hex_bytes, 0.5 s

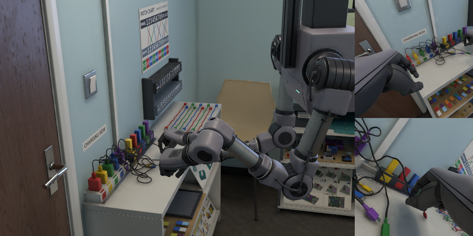R -86 746 1694, -52 77 38, -61 -64 46, 0, tips 21 37 125, 20 46 118, 5 34 76, -11 33 67, -26 33 61. L -32 632 1237, -10 92 39, 88 26 -39, 1, tips 21 -32 125, 22 -60 126, 5 -34 76, -11 -33 67, -26 -33 61. Base. Camera 785, -1 34 94, 100 3 0

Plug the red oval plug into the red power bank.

800800800800800800D8480078080081D9B9863800800800800800800800800800800800800800800800FEA800800800800800800800800800800800800800800800800800800
